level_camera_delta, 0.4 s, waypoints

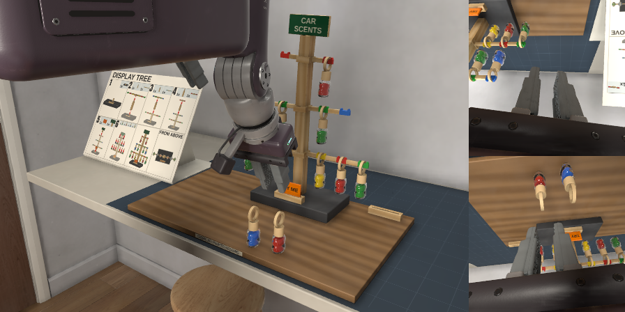R 67 272 659, 26 87 42, -85 0 53, 21. L -88 141 957, 40 86 31, -61 0 79, 21. Base. Camera 432, 0 32 95, 100 1 0

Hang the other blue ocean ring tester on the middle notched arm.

R448532514501509500500 L400480540500520500500 B500500500
